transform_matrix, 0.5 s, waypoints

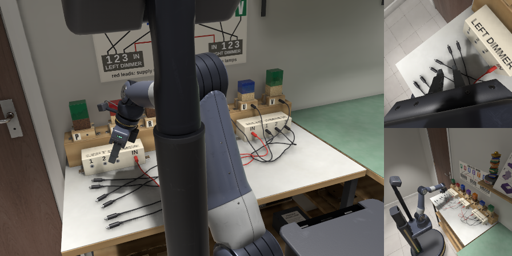R 554 204 131, 15 40 -90, 94 -35 1, 24. Base. Camera -337 229 621, 86 -28 -43, -33 -94 -5
matrix: 0.315 0.936 0.155 0.554 0.847 -0.351 0.400 0.204 0.429 0.005 -0.904 0.131; gripper: 0.024
base: 0.000 0.000 0.000

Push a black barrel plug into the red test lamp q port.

matrix: 0.322 0.933 0.158 0.554 0.844 -0.359 0.399 0.205 0.430 0.005 -0.903 0.130
base: -0.002 0.053 -0.002
